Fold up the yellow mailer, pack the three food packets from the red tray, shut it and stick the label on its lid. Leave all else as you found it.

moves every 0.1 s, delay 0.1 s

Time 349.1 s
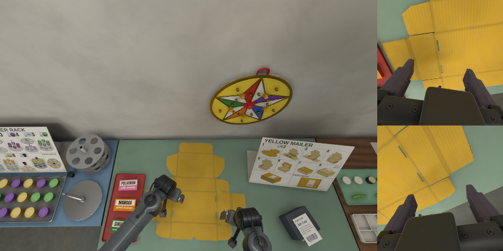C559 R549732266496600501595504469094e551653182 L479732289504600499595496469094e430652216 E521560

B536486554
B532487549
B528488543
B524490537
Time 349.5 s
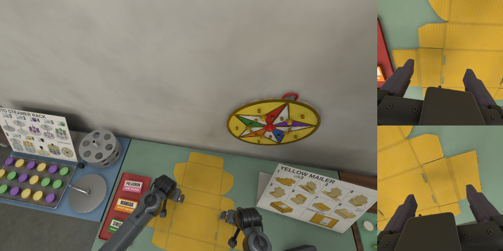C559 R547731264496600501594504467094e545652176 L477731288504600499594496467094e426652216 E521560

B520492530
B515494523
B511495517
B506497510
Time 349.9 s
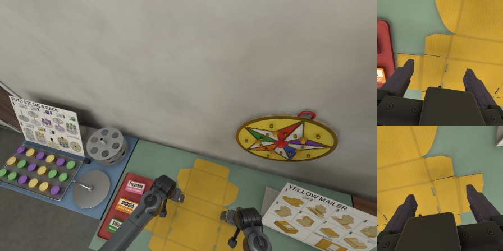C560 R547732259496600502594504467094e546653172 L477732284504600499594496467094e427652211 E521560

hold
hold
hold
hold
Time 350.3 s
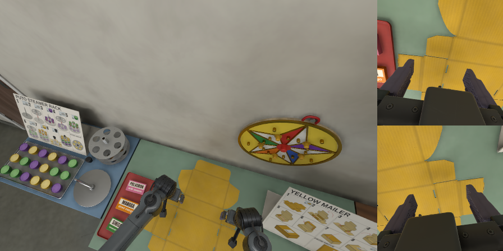C560 R547730254496600502593504465094e544651167 L478730280504600499594496465094e426651210 E521560

hold
E488505
E463516
E436528
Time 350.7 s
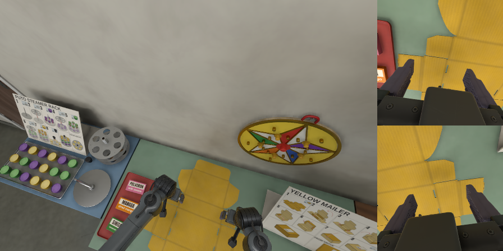C560 R547730255496600502594504465094e544651167 L478730280504600499594496465094e426651210 E519560

E423533
E433529
hold
hold
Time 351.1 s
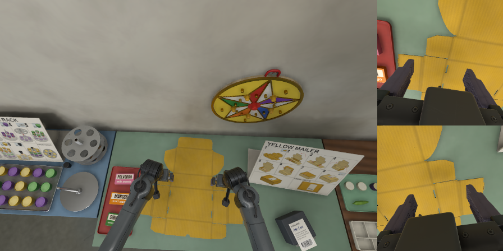C567 R539731273496600501599504490094e559652188 L466731280504600500599496491094e434651198 E502568

hold
hold
hold
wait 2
R500516501 L500516501
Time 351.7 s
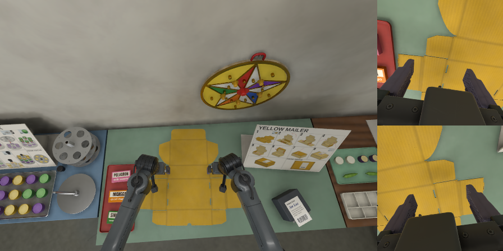C569 R537726280496600500600504501094e565647197 L463726279504600500600496501094e439647194 E500569

R500533503 L501533502
R501538504500499500500 L501538503500499500500
R500537505 L501537503
R500536504 L501536503
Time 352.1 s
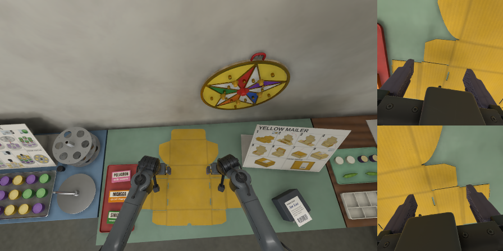C569 R537739281496600500600504501094e565647205 L463739280504600500600496502094e441647201 E500569

R500533503 L501533502
R500521502 L501521501
R499509501 L501510500
R499505499 L500505500
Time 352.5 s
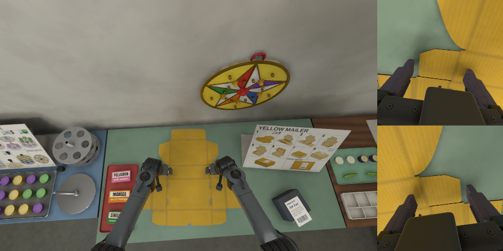C569 R537751282496600500600504501094e564647211 L464751281504600500600496502094e442647207 E500569

R500505499 L500504500
R500504500 L501504500
R499504501 L501504500
R497503500 L502503500
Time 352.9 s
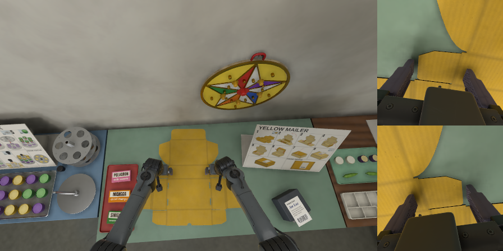C569 R537753282496600500600504501094e564647212 L464753281504600500600496502094e443647208 E500569

R496501500 L504501500
R494501500 L506501500
R494501500 L506501500
R494501499 L505501500
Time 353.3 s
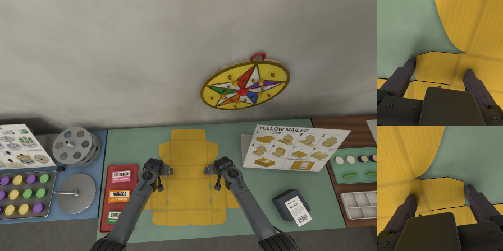C569 R535753282497600500600503501094e563647212 L465754281503600500600497502094e443647209 E500569

hold
R497501499
hold
R498501499
R501501499 L506500500
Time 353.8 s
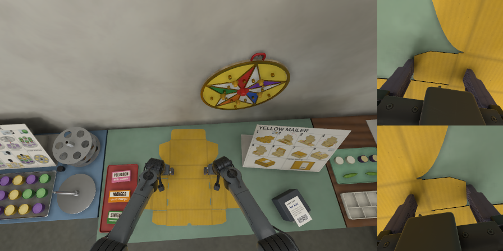C569 R535753282497600500600503501094e563647213 L465754281503600500600497502094e443647209 E500569

R504500499 L509500500
R507500499 L512500500
R508500500 L513500500
R507500500 L512500500
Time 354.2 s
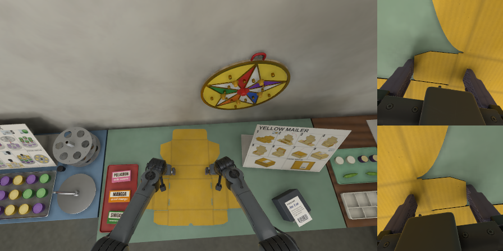C569 R538753282496600500600504501094e564647212 L468754281503600500600497502094e444647210 E500569

R506500500 L511499500
R503497500 L509497500
R499494500 L505494500
R496491500 L504490499
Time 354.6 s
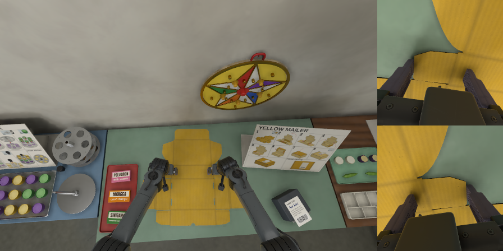C569 R540752282497600500600503501094e565647211 L470752281503600500600497502094e445647209 E500569

R495488500 L505488499
R494487500 L506488500
R493487500 L507487500
R491488500 L509487500
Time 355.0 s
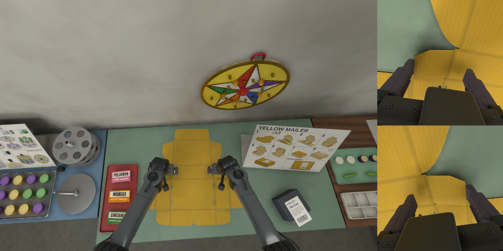C569 R539747282497600500600503501094e566647208 L471747281503600500600497502094e444647206 E500569

R490488500 L510488500
R489489499 L511489500
R488490499 L512490500
R487492499 L512491500500500498500
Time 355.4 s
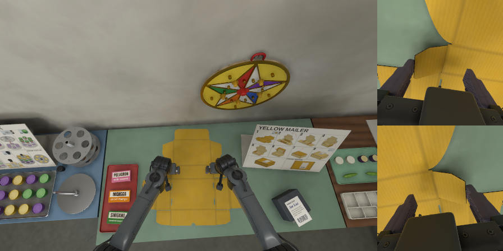C569 R536742282497600500600503501094e565647206 L474742281502600500600498502094e444647205 E500569

R490493499500499501460 L509493500500500498460
R507498500500499501460 L492498500500500499460
R528503500500500500460 L472502500500500500460
R540504500500500499460 L461504499
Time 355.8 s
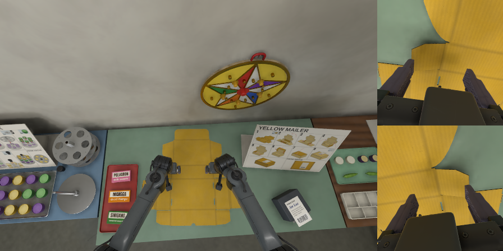C569 R539740282498600500600502502074e567647205 L471740281503600500600497502089e443647203 E500569

R541503500500500499460 L460504499500500501460
R540503500500500499460 L460503499500500502460
R537503501500500499470 L463503499500500502460
R523502500500500499500 L477502500500500502470
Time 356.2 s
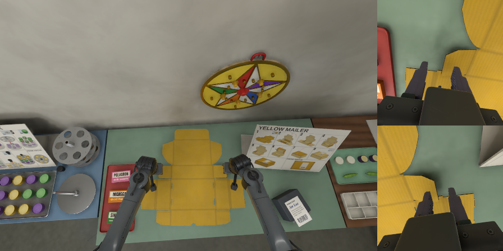C569 R557742282499600500600501502017e571647203 L453742280501600500600499502031e438647200 E500569

L492501501500500501500
R500500501
L500500500
R500502500 L501502500
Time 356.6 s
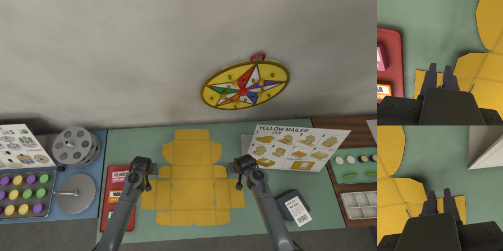C569 R559742283500600500600500502016e571647203 L451742281500600500600500502016e438647201 E500569

R499513499 L501513500
R498523500 L502523500
R497523501 L503522500
R496516500 L504516500
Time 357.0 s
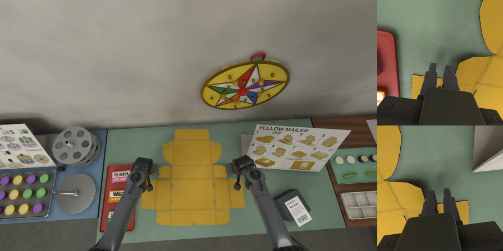C569 R558749283500600500600500502016e572647206 L452749281500600500600500502016e438647203 E500569

R493507499 L507508499
R490500499 L510500499
R490494500 L510493500
R491489500 L509489500
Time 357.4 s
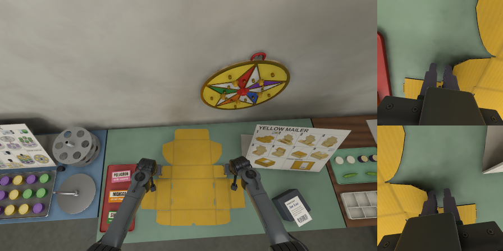C569 R555750282500600500600500502015e570647208 L455750281500600500600500502015e440647205 E500569

R488486500 L512486501
R485485499 L515485500
R482486499 L518486500
R479489499 L521488500
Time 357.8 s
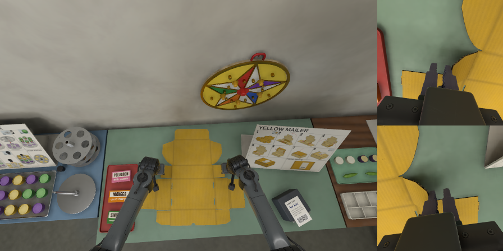C569 R550744282500600500600500502014e569647205 L460744281499600500600501502014e440647203 E500569

R477492499 L523491500
R478494499 L522494500
R479496500 L522496500
R479499500 L521500501
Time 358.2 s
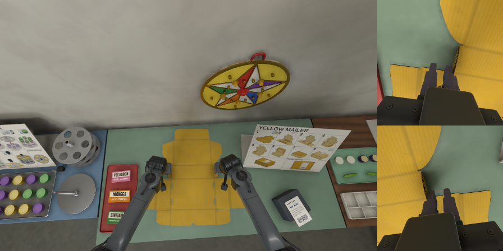C569 R540741282500600500600500502015e567647205 L470741281500600500600500502015e442647204 E500569

R479504500 L521504501
R480508500 L519508500
R484511499 L516511500
R487513499 L513513500
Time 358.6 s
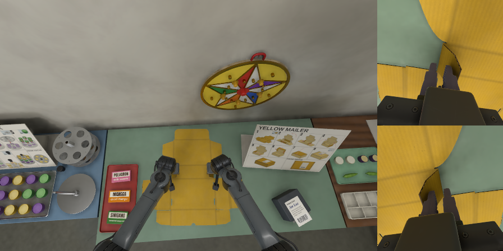C569 R532744282500600500600500502016e564647208 L478744281500600500600500502016e446647208 E500569

R490513499 L510513500
R493512500 L508512499
R496510500 L505510499
R497508500 L503508500
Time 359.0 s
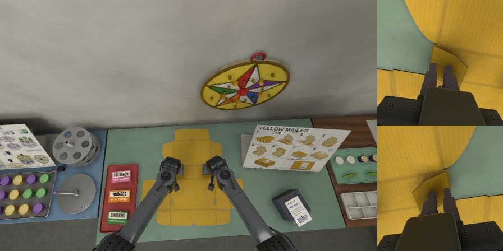C569 R528749282500600500600500502016e562647212 L482749281500600500600500502016e449647212 E500569

R497507500 L502507500
R497507500 L502507500
hold
R499501500
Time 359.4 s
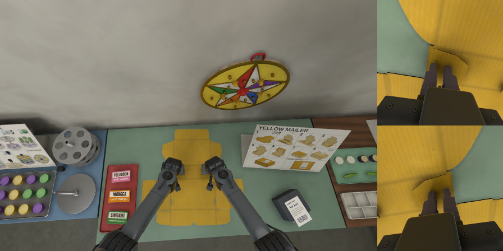C569 R527752282500600500600500502015e561647214 L483752281500600500600500502015e450646214 E500569

hold
hold
R509486500 L491486500
R518472500 L482473500
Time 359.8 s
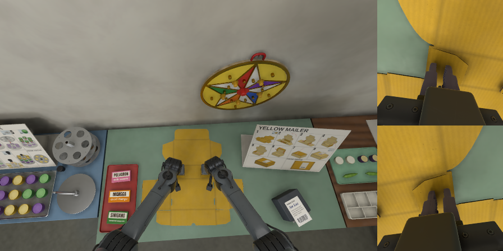C569 R528751282500600500600500502016e561647214 L483751281500600500600500502016e450646214 E500569

R527472499 L474472498
R531476499500500500503 L469475498500500500503
R534472497 L465472497
R533470491500500500519 L467470491500500500519
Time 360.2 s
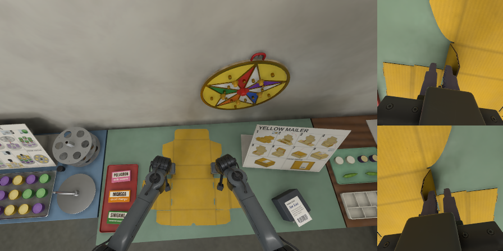C569 R539738282500600500600500502016e566647205 L471738281500600500600500502016e443647204 E500569

R522479473 L480478473
R508489455499500500533 L494489455499500499536
R499497445499500501500 L502497444
R496500445500500501521e517485458 L505500445500500499527
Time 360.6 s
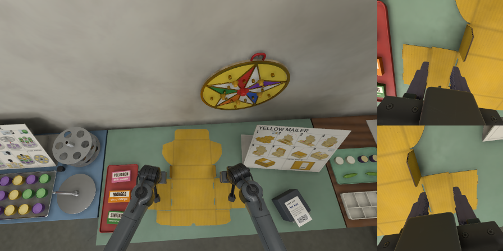C569 R547730265499600500600501502052e571644184 L464730263501600500600499502052e435644184 E500569

R494500447500500501500e521483461 L507500447
R495500446500500501520e522481464 L508500446500500499521
R494500446e522479467 L507500446500500499500
R494503448500500501511e521479473 L507503448500500499511
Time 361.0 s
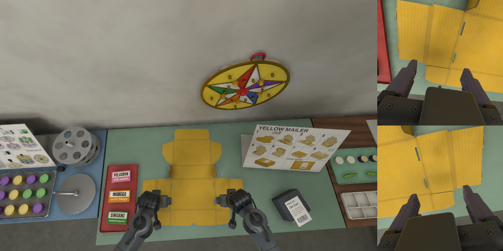C569 R545730244498600500600502502086e579637171 L467730243503600500600497502086e429639171 E500569

R496517459e514487486 L505517460500500499500
R498529473500500501500e505497498 L504529473
R499521488e500501501 L502521487
Re499501500
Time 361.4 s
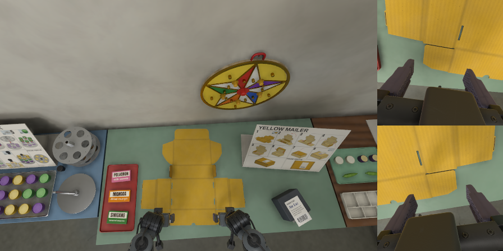C569 R543738228496600500600504502093e585632165 L469738227504600500600496502094e427634163 E500569

hold
R500500500
R500503500 L500503500
R499519500 L500519500
R499533501 L501533501
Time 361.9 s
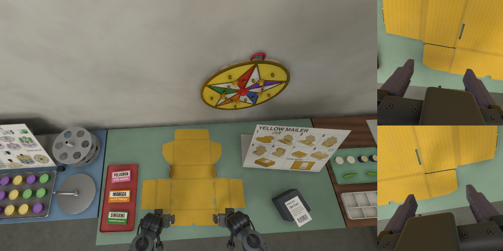C569 R543740228496600500600504502093e584633166 L469740226504600500600496502094e428635164 E500569

R499530501 L501530501
R499519500 L501519500
R499511499 L500511499
R500507499 L501506500
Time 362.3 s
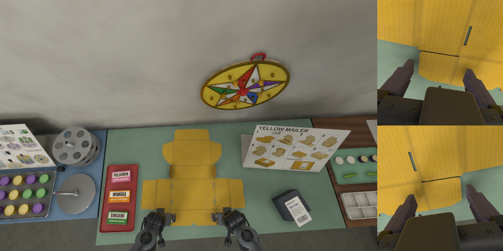C569 R542751228496600500600504502093e580637170 L469751226504600500600496502094e432638168 E500569

R501505501 L501505500
R500504500 L501505500
R497502500 L502503500
R495501500 L504501500
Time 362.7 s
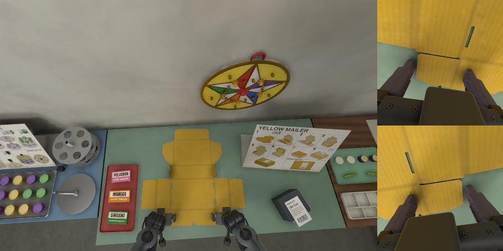C569 R543753228497600500600503502094e580637171 L470753227503600500600497502094e433638169 E500569

R493501499 L506501500
R494501499 L506501500
R496501499
hold
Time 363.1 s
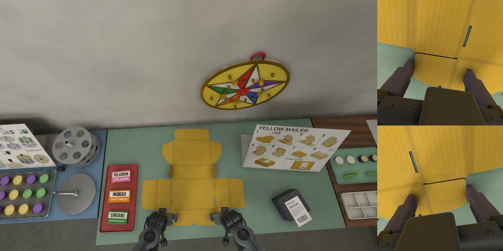C569 R541753228497600500600503502094e579638172 L471753227503600500600497502093e433639170 E500569

hold
R496498499 L502498500
R496496499 L503496500
R496493500 L503493500
R496490500 L505490500
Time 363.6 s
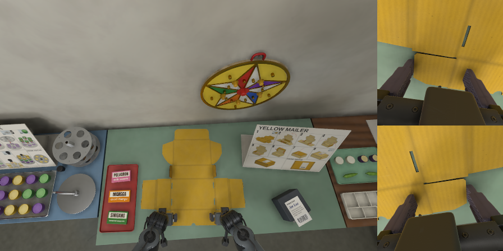C569 R541752228497600500600503502094e580637171 L471752227503600500600497502094e433638169 E500569

R495489500 L505489500
R494489499 L506488500
R493489500 L507488500500500498500
R492489500 L508489500
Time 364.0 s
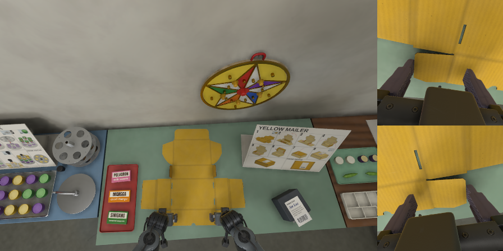C569 R540748228497600500600503502094e581636169 L472748227503600500600497502094e432637167 E500569

R491489499 L510489500
R490490499 L511490500
R489491499 L511491500
R488491499 L512491500
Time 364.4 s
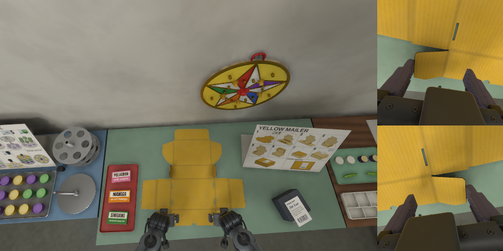C569 R538743228498600500600502502094e582635168 L474743227503600500600497502094e431637166 E500569

R487492499 L513492500
R491494499500500502460 L510494500500500498460
R508498500500500502460 L493498500500500499460
R528502500500500501460 L473502499500500499460
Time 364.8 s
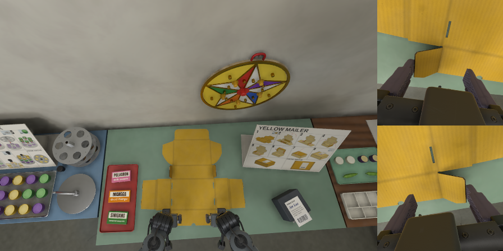C569 R535740228498600500600502502094e582635168 L477740227502600500600498502094e430637167 E500569

R539504500500500499500 L462503499500500500500
R540504500500500498460 L460503498500500502500
R540503501500500498460e511493496 L459504500500500502460
R537503501500500499460e511494497 L462503500500500502460
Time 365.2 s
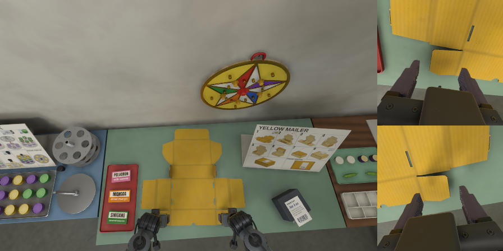C569 R552741228499600500600501502055e587631164 L461741226501600500600499502060e426633161 E500569

R523502500500500499468 L477502500500500501463
R508501500
L500500500
R500500500
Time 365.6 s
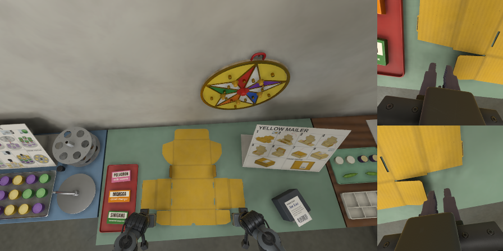C569 R560742228500600500600500502016e588630164 L452742226500600500600500502016e425632160 E500569

R499502500 L500502500
R498513500 L501513500
R498523501 L503523500
R498522501 L504523501
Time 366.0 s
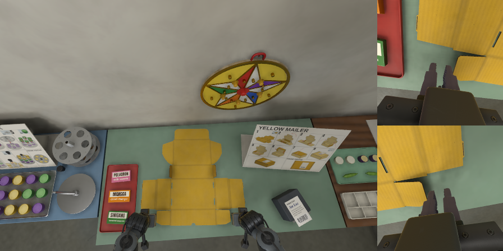C569 R559746228500600500600500502016e587632166 L453746226500600500600500502016e426634163 E500569

R497516500 L504517500
R493508499 L507507500
R490500499 L510499500
R490493500 L510493500
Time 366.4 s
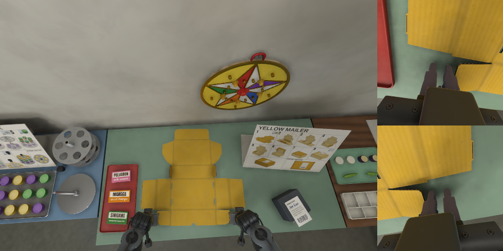C569 R557752228500600500600500502016e585634169 L456751226500600500600500502016e428636165 E500569

R491489500 L509489500
R488486500 L512486500
R485485500 L515485500
R481486500 L518486500
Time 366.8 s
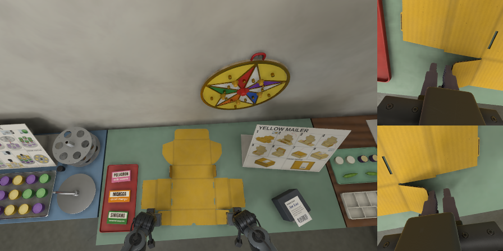C569 R553746228501600500600499502014e586633167 L459746226500600500600500502014e427635164 E500569

R479488500 L521488500
R477491499 L523492500
R479494499 L522494500
R479496500 L521496500
